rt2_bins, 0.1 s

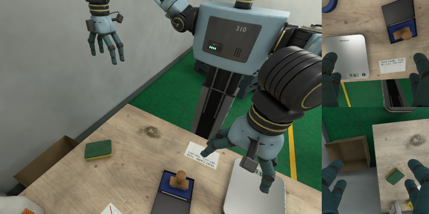R 459 -336 1198, 2 1 -100, 0 100 1, 98, tips 19 -57 132, 19 58 132, -19 58 132, -19 -58 132. L 557 195 1129, 0 0 -100, 0 -100 0, 112, tips 19 66 131, 19 -66 131, -19 -66 131, -19 66 131. Camera 810 148 1450, -63 -41 -67, -58 81 5

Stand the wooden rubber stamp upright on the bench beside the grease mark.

0 124 128 126 135 117 128 66 128 132 127 128 124 127 128 124 127 128 132 127 128 135 128 128 128 128 0 128 128 128 128 128 128 128 128 128 128 128 128
